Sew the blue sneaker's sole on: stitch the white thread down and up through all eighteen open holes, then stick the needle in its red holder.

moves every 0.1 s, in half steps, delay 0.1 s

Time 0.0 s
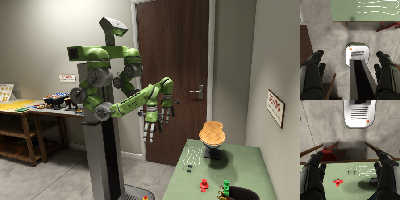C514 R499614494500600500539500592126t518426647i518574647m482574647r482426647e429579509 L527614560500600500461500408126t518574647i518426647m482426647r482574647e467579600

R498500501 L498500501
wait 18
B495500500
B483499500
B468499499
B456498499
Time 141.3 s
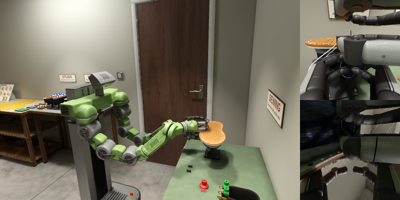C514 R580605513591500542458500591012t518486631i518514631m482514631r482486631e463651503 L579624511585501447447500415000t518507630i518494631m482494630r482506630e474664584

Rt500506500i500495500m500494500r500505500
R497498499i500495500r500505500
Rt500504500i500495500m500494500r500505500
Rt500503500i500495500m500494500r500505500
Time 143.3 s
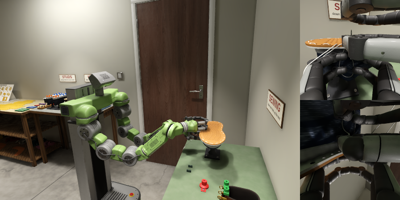C514 R580605512591500542458500591000t518493630i518505630m482505631r482494630e463651503 L579624511585501447447500415011t518514630i518486631m482486630r482514630e474664584

R498496501 L492498506t500505500i500495500m500495500r500505500
R498492501 L482498513i500495500
R498480501 L469498529
R498466501 L458498548
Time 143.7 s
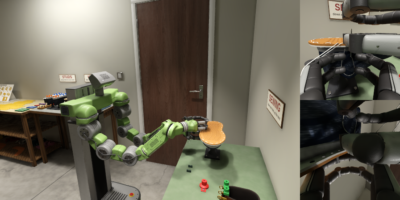C514 R580602512591500542458500591000t518493630i518506630m482505631r482494630e464650503 L575624516585501447447500415021t518518630i518481631m482481631r482518630e471666586

R496454500500502500500 L454498567
R492450497503506503500 L454498578
R478454486516518506500 L459498574
R460466470531534510500 L467498562
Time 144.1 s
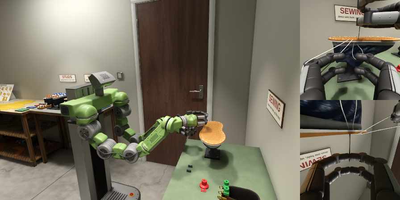C514 R578594511593500537463495593000t518493630i518505630m482505631r482494630e465646503 L567624529585501447447500415021t518519630i518481631m482481631r482519630e462671595

R439482453552554512500 L480498538
R422490441568570509500 L490498518
R414494432577578500500
R413494430577580491500
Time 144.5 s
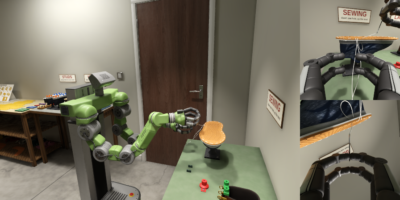C514 R563591497600500491508451587000t518493630i518505630m482505631r482494630e455653511 L564624535585501447447500415021t518519630i518481631m482481631r482519630e460672598

R413494430574580479500
R416494431565578470500
R422488439550566470500
R427482446535552475500
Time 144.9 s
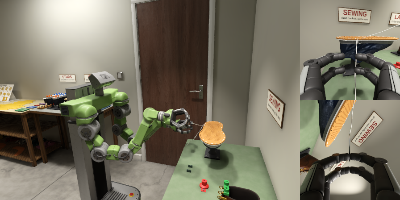C514 R545590481581500441531415542000t518493630i518505630m482505631r482494630e453655520 L564624535585501447447500415021t518519630i518481631m482481631r482519630e460672598

R432476452519536485500
R433472456507526492500
R428462449503518497500e503488483 L496496500502500499500
R420456440502512499500e501482469 L495494498505502496500
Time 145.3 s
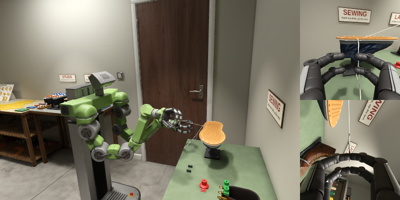C514 R530584470567500426530409528000t518493630i518506630m482505631r482494630e454653519 L564624535585501447447501415021t518519630i518481631m482481631r482519630e460672598

R409448427502506499500e496476453 L491490489512504492500
R404444421e491472438 L487484482520506486500
R400442416 L484478474530508480500
R401442418 L482474471535510475500
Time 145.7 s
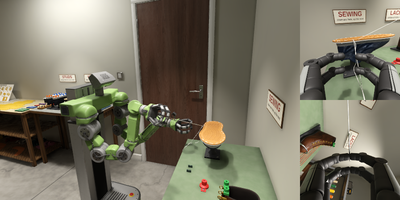C514 R511572454565500424531409526000t518493630i518506630m482505631r482494630e452647506 L562621531583501444444518419021t518519630i518481631m482481631r482519630e461671597

R401440418 L480472470536512473500
R402442420 L480472470536514473500
R399442419 L480474470537512470500
R401442418 L480472470534512469500
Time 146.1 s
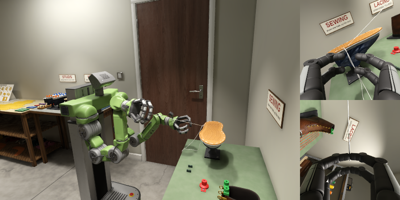C514 R490560436565500424531409526000t518493630i518506630m482505631r482494630e443636488 L558615524577500437445551433021t518519630i518481631m482481631r482519630e463669594

R401440418 L480474470534512469500
R402440420 L481472469534512469500
R402442420 L481472469534512469500
R400442421e410446429 L482472471533512467500e513490490
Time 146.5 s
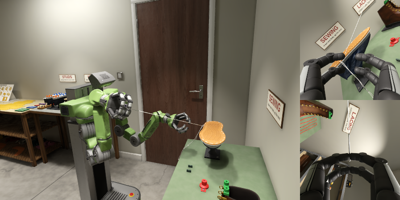C514 R469548418565501424531409526000t518493630i518506630m482505631r482494630e425624471 L554609517571500430455577455021t518519630i518481631m482481631r482519630e466666591

R400442421e451472456 L482474471530512469500e518490481
R400442421 L488476468528510470500
R402442420 L502482462520508477500
R401440422 L515486456513506485500
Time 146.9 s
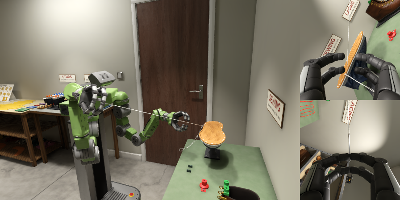C514 R448535400565501424531409526000t518493630i518506630m482505631r482494630e405611460 L552605509566500425471592475021t518519630i518481631m482481631r482519630e471663586

R410446429 L528492452506502493500
R420452436 L535496451501500497500
R435462449 L532500459
R450470463 L526500470
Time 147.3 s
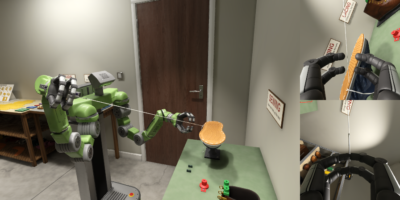C514 R430525384565501424531409526000t518493630i518506630m482505631r482494630e392598456 L559604497565500424474594478021t518519630i518481631m482481631r482519630e476659580

R464476475 L515498484
R475482483 L506498495
R482488490
R489492496
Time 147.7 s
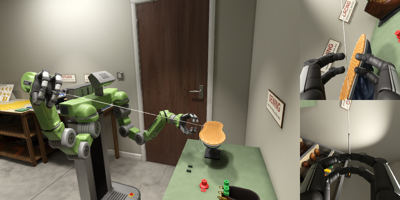C514 R425522380565500424531409526000t518493630i518506630m482505631r482494630e388593455 L561604495565500424474594478021t518519630i518481631m482481631r482519630e477657578

hold
L499498503
hold
hold
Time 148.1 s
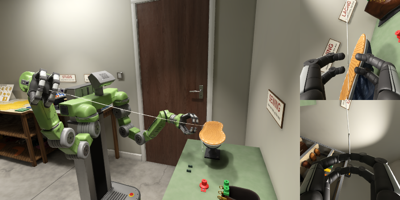C514 R425522380565500424531409526000t518493630i518506630m482505631r482494630e387593455 L561604495565500424474594478021t518519630i518481631m482481631r482519630e477657578

hold
hold
R498498505
hold
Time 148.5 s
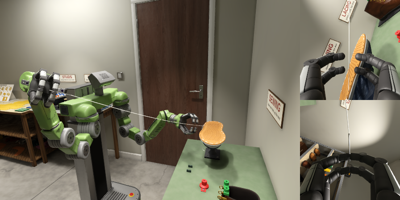C514 R425522380565500424531409526000t518493630i518506630m482505631r482494630e387593455 L561604495565500424474594478021t518519630i518481631m482481631r482519630e477657578

hold
hold
hold
hold
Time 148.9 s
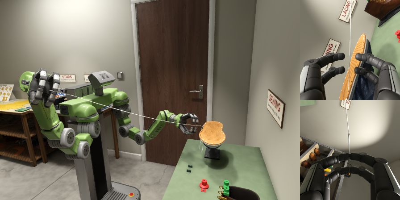C514 R425522380565500424531409526000t518493630i518506630m482505631r482494630e387593455 L561604495565500424474594478021t518519630i518481631m482481631r482519630e477657578

hold
hold
hold
hold
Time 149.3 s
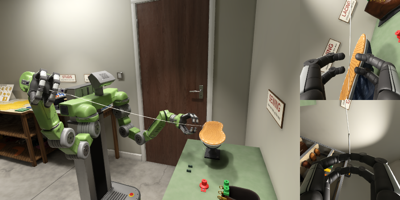C514 R425522380565500424531409526000t518493630i518506630m482505631r482494630e387593455 L561604495565500424474594478021t518519630i518481631m482481631r482519630e477657578

hold
hold
hold
hold
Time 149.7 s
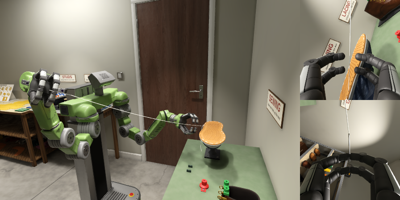C514 R425522380565500424531409526000t518493630i518506630m482505631r482494630e387593455 L561604495565500424474594478021t518519630i518481631m482481631r482519630e477657578

hold
hold
hold
hold
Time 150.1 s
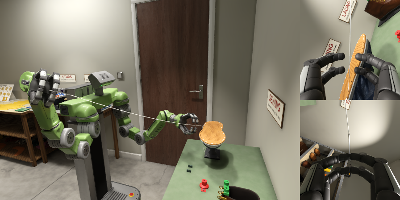C514 R425522380565500424531409526000t518493630i518506630m482505631r482494630e387593455 L561604495565500424474594478021t518519630i518481631m482481631r482519630e477657578

hold
hold
hold
hold
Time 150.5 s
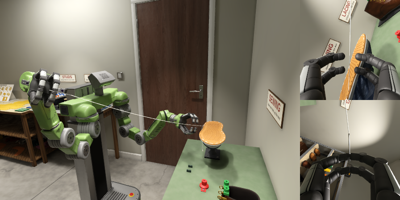C514 R425522380565500424531409526000t518493630i518506630m482505631r482494630e387593455 L561604495565500424474594478021t518519630i518481631m482481631r482519630e477657578

hold
Lt500496500i500503500m500503500r500498500
Lt500494500i500505500m500505500r500495500
Li500505500m500505500
Lt500497500i500505500m500505500r500495500
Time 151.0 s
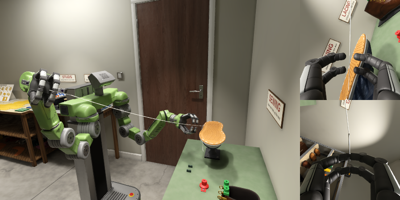C514 R425522380565500424531409526000t518493630i518506630m482505631r482494630e387593455 L561604495565500424474594478012t518513630i518485631m482485631r482515630e477657578

Lt500498500i500505500m500505500r500495500
Lt500498500i500505500m500505500r500495500
Lt500497500i500505500m500505500r500495500
Lt500496500i500505500m500505500r500495500
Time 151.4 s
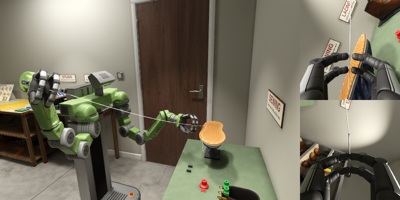C514 R425522380565500424531409526000t518493630i518506630m482505631r482494630e387593455 L561604495565500424474594478002t518510630i518491631m482492631r482508630e477657578

Lt500496500i500505500m500505500r500495500
Lt500496500i500505500m500505500r500495500
R501498506 Lt500496500i500505500m500506500r500495500
R510504517503498497500 Lt500495500i500506499m500506499r500494499
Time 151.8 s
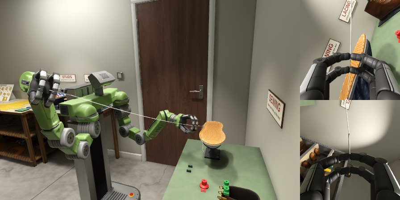C514 R425522381565500424531408526000t518493630i518506630m482505631r482494630e388593455 L561604495565500424474594478000t518506631i518495632m482495633r482506632e477657578

R524514533507496490500 L498494505496500502500t500495500
R544528557514492483500 L500480515483502510500t500494499
R562540577521490479500 L501464526466502522500t500497497i500506496m500507496r500494496
R572546590524488476500e540560519 L503442540446504536500t500495495i500510494m500510494r500490494e501498506
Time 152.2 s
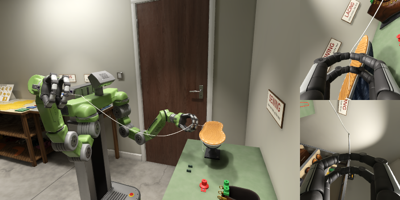C514 R436529393569500428517403516000t518493630i518506630m482505631r482494630e392602458 L561598499565494424463585462000t518505632i518495633m482495633r482506633e478657580

R576550595526488475500 L504426551429508548500
R576552595528486474500 L503418558422512551500
R577550597528486474500 L504414562425512548500
R575552597530486475500 L508416569433512542500
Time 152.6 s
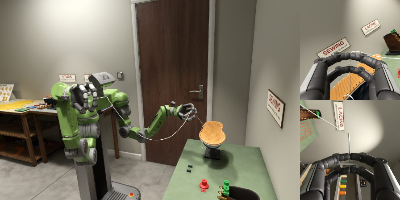C514 R451539411574499433498400500000t518493630i518506630m482505631r482494630e402616465 L562583509564478426438542434000t518506632i518495633m482495633r482505633e480655584

R577552597531486477500 L509412577441508534500
R579552596530486480500 L512414585450504525500
R577552597530486480500 L512412589456502520500
R576552595532486479500 L510410588462502518500
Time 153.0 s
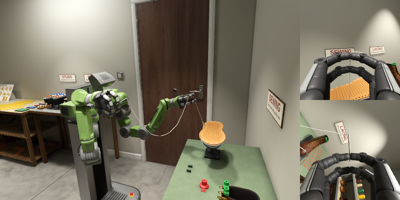C514 R470553434581500441481406474000t518493630i518506630m482505631r482494630e414628477 L566562529567464435430497429000t518506632i518495633m482495633r482506633e483649588

R576552595532486479500 L504408582468502512500
R576552595532486479500 L495404571479500507500
R576552595533486481500 L488400560489500505500
R576552595532486483500 L480398553
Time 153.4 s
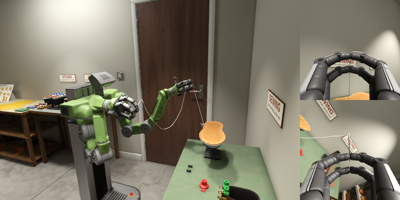C514 R485563452586499448471417453000t518493630i518506630m482505631r482494630e426639490 L565544542569459440430484431000t518506632i518495633m482495633r482506633e488637593

R576552595532488483500 L478402548498498501500
R576554595534488482500 L479414540
R578552594534486482500 L483426534
R578552594535486484500 L484434532
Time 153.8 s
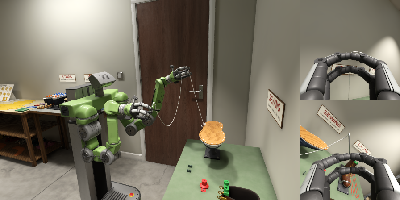C514 R502574472590500456466436431000t518493630i518506630m482505631r482494630e432650506 L562525551569459440430483431000t518506632i518495633m482495633r482506633e492622596

R576552593535486484500 L483436530499500498500
R576554595535486486500 L485438529
R576552593534486487500 L486440526
R577554592534488487500 L486440526e513448514
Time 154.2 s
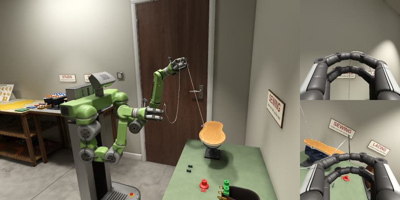C514 R519586493594500465468460414000t518493630i518506630m482505631r482494630e433658518 L559512557569459440430483431000t518506632i518495633m482495633r482506633e493611599

R575554591536488488500 L486440526
R576552593536486488500 L486442526
R574552589534486489500 L485446525
R564546578531488490500 L484450523
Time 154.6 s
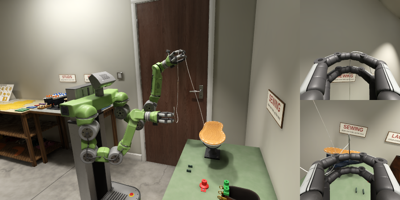C514 R536598513596500473473487405000t518493630i518506630m482505631r482494630e435663525 L556500563569459440430483431000t518506632i518495633m482495633r482506633e495600603

R550534561525492493500 L487456519
R528520538515494495500 L484464514
R509508520 L482470513
R497498508502498499500 L478476510
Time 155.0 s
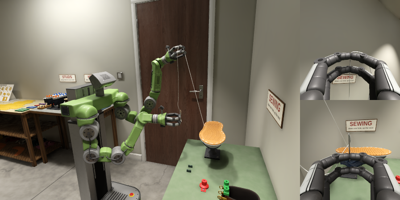C514 R545604522597500477477500403000t518493630i518506630m482505631r482494630e436664528 L557495565569460440430483431000t518506632i518495633m482495633r482506633e495594605

hold
hold
hold
hold
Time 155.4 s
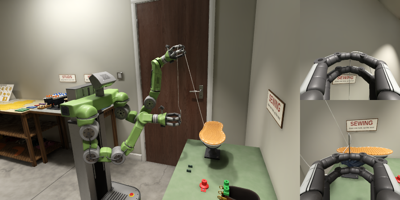C514 R545604522597501478478500403000t518493630i518506630m482505631r482494630e436664528 L557494565570460440430482430000t518506632i518495633m482495633r482506633e494594605

hold
R492496502
R489494501
hold
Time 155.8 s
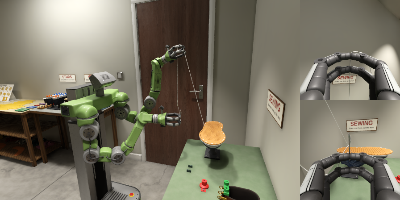C514 R544603522597500478478500403000t518493630i518506630m482505631r482494630e436664528 L557494565570460440430482430000t518506632i518495633m482495633r482506633e494594605

Ri500495497
hold
hold
hold
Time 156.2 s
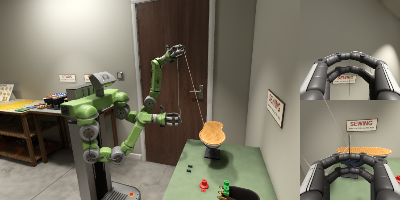C514 R544603522597501478478500403000t518493630i518506630m482505631r482494630e436664528 L557494565570460440430482430000t518506632i518495633m482495633r482506633e494594605

hold
hold
hold
hold
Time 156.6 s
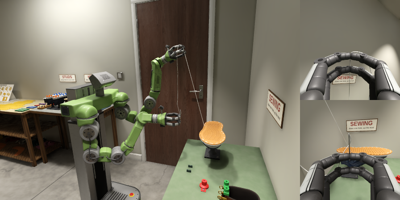C514 R544603522597501478478500403000t518493630i518506630m482505631r482494630e436664528 L557494565570460440430482430000t518506632i518495633m482495633r482506633e494594605

hold
hold
hold
hold
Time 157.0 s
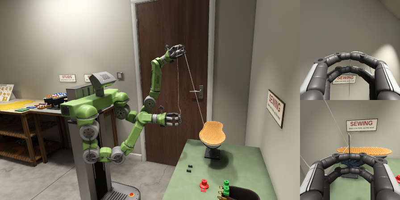C514 R544603522597501478478500403000t518493630i518506630m482505631r482494630e436664528 L557494565570460440430482430000t518506632i518495633m482495633r482506633e494594605

hold
hold
hold
L481486507
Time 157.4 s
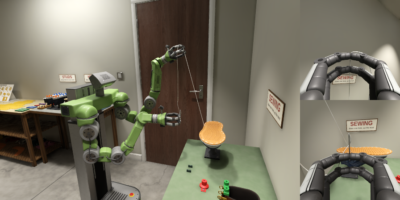C514 R544603522597501478478500403000t518493630i518506630m482505631r482494630e436664528 L557494565570460440430482430000t518506632i518495633m482495633r482506633e494594605

L480502509504500500500
L481526511511500506500
L480560514521498512500
R496498502 L484596514528498518500
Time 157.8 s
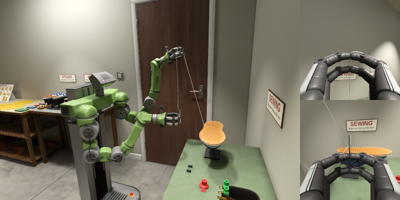C514 R543603523597500478478500403000t518493630i518506630m482505631r482494630e436664528 L554504567572471437432486428000t518506632i518495633m482495633r482506633e493597607

Re502498499 L494622511535498524500e495544518
L502634508538500526500
L499634507538500526500
L493628508538500526500
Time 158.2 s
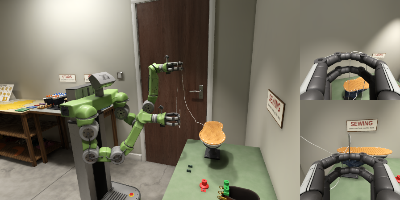C514 R544603523597500478478500403000t518493630i518506630m482505631r482494630e436664528 L554534569576501435435493424000t518506632i518495633m482495633r482506633e490607611

L492624506540502526500
L496622506539504528500
L501618502540504530500
L502610499540504530500r500491494
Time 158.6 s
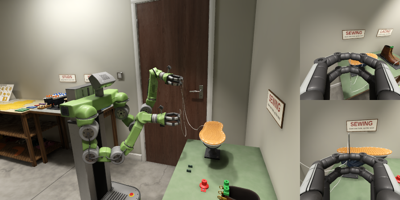C514 R544603523597500478478500403000t518493630i518506630m482505631r482494630e436664528 L553561571571534438434502425000t518506632i518495633m482495633r482506633e486613610

L505606496539504533500t500499498i500504496m500504496r500496496
L505602496537504532500t500508499i500493497m500493497r500507497
R503500501e500498500 L503588497532504527500t500513499i500486498m500486498r500513498e521506479
R513504505e506498504 L502572499529506524500t500512500i500486499m500486499r500514499
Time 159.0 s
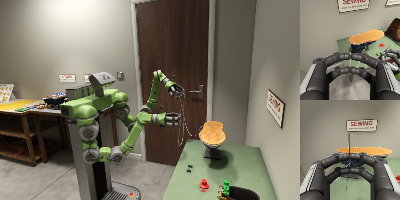C514 R544603523597500478478500403000t518493630i518506630m482505631r482494630e436664528 L554583570559562448430506428013t518516631i518486630m482486630r482514630e487615607

R538514516e519498509 L503550503519506518500r500509500
R561522527e530494513 L499534507509506509500t500496499i500502500m500502500r500498500
R571528531e537494514 L499516518491510495500e495506504
R568526528 L500500524474514481500t500496500
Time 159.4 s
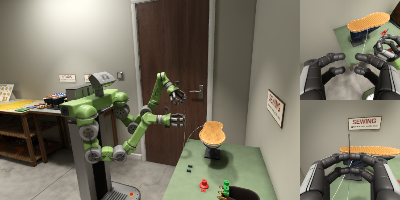C514 R556608527597501477477500403000t518493630i518506630m482505631r482494630e442662531 L555589572553566447426505432015t518515630i518484630m482484630r482516630e486616608

R545516521 L501496511457522469500
R521506512 L502498486446530463500
R505502502 L507506444445534466500
L512516406448534473500
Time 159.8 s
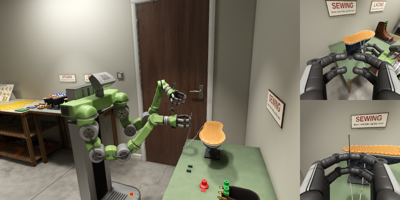C514 R563611531597500478478500403000t518493630i518506630m482505631r482494630e445661532 L556589565549525417414502449012t518514631i518486630m482486630r482514630e487637615

L514522390456532481500
L514520392465528485500
L511512405476520491500
L507506420487510495500
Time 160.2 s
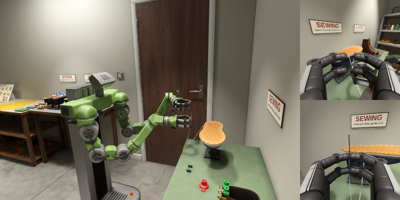C514 R563611530597500478478500403000t518493630i518506630m482505631r482494630e445662532 L559592546536502407407500464012t518514631i518486630m482486630r482514630e488650608

L502500442495504498500
L500500462
L499498483
L497498495
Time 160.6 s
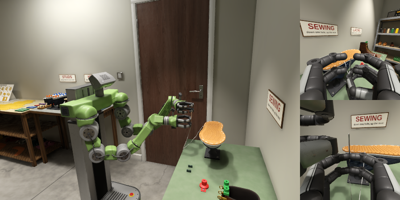C514 R563611530597500478478500403000t518493630i518506630m482505631r482494630e445662532 L560592537534500406406500466012t518514631i518486630m482486630r482514630e489650604

hold
hold
R497498499
hold
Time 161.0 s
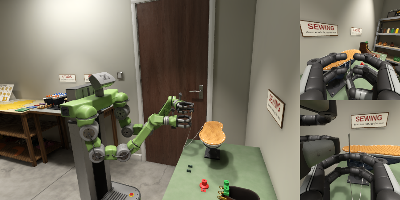C514 R563611530597500478478500403000t518493630i518506630m482505631r482494630e445662532 L560592537534500406406500466012t518514631i518486630m482486630r482514630e489650604

R501500497 L497498497
R500500496 L496498495
hold
hold
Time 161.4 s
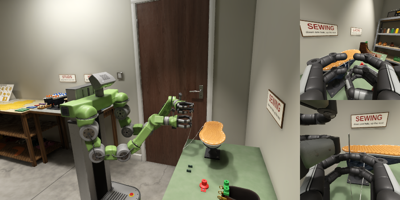C514 R563611530597500478478500403000t518493630i518506630m482505631r482494630e445662532 L560592536534500406406500466012t518514631i518486630m482486630r482514630e488650603

hold
hold
hold
hold
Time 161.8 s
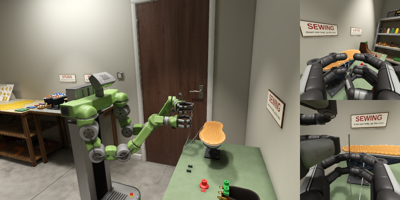C514 R563611530597500478478500403000t518493630i518506630m482505631r482494630e445662532 L560592537534500406406500466012t518514631i518486630m482486630r482514630e488650603

hold
hold
hold
hold
